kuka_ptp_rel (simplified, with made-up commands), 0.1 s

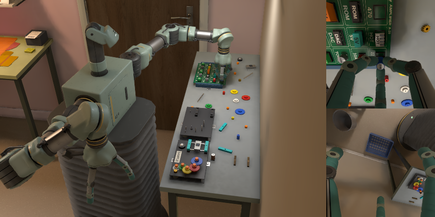R joints 170 77 -132 113 -134 164 53, 285 -443 321, 0 0 -100, 0 100 0, 142, tips 0 -82 147, 71 41 147, -71 41 147. L joints 85 87 -89 75 -122 104 -4, 360 665 58, 0 -1 -100, 76 65 0, 12, tips 0 13 146, 12 -7 146, -13 -8 146. Torso joints 342. Base. Camera 788 -1107 1164, -33 74 -59, 92 38 -4

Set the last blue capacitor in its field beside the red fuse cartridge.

L: PTP_REL {A1 -0.19, A2 -0.41, A3 -0.14, A4 -0.68, A5 0.07, A6 0.30, A7 -0.43}
L: GRIP(0.0)
